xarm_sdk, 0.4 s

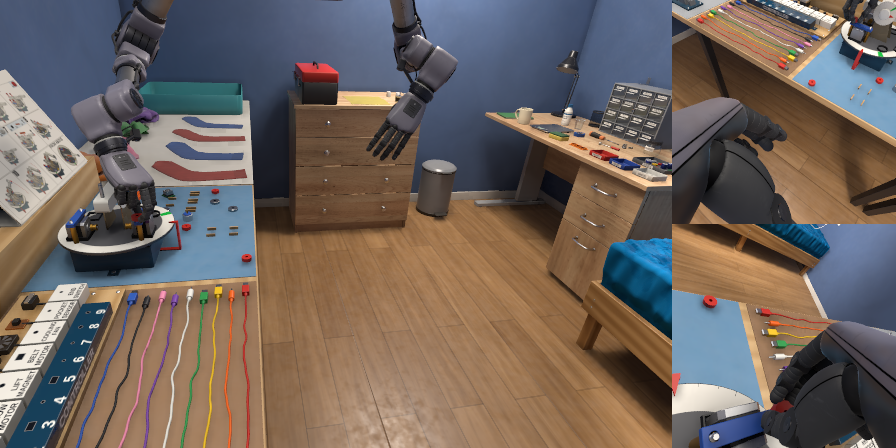R 320 -378 139, 3 -8 -100, 70 72 -3, 11, tips 19 34 124, 21 57 124, 5 63 125, -12 43 56, -28 40 51. L 179 211 268, -53 -26 -81, -77 55 32, 96, tips 15 12 123, 26 -105 124, 5 -106 125, -16 -106 122, -40 -102 103. Base. Camera 1215 -127 568, -87 19 -46, 19 98 5
right.set_servo_cartesian([320.4, -377.8, 139.5, -178.1, 4.3, 136.0])
right.set_gripper_position(97)
right.move_thumb(19.2, 34.0, 123.5)
right.move_index(21.3, 56.6, 123.7)
right.move_middle(5.0, 63.3, 125.3)
right.move_ring(-11.8, 42.5, 55.6)
right.move_little(-27.7, 40.0, 51.0)
left.set_servo_cartesian([179.2, 211.1, 268.5, 158.1, -29.6, -114.5])
left.set_gripper_position(850)
left.move_thumb(15.0, 12.0, 123.1)
left.move_index(25.9, -105.4, 124.4)
left.move_middle(5.0, -106.2, 125.3)
left.move_ring(-16.1, -106.3, 121.7)
left.move_little(-39.7, -102.0, 103.2)
base.move(0.0, 0.0, 0.0)

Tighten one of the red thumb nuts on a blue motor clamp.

right.set_servo_cartesian([321.4, -379.3, 139.8, -178.1, 4.5, 135.9])
right.set_gripper_position(159)
right.move_thumb(11.0, 28.7, 124.0)
right.move_index(21.4, 58.9, 123.8)
right.move_middle(5.0, 64.3, 125.3)
right.move_ring(-11.6, 42.3, 55.9)
right.move_little(-27.5, 40.1, 50.9)
left.set_servo_cartesian([179.9, 210.7, 268.5, 158.2, -29.6, -114.5])
base.move(0.0, -0.1, 0.0)
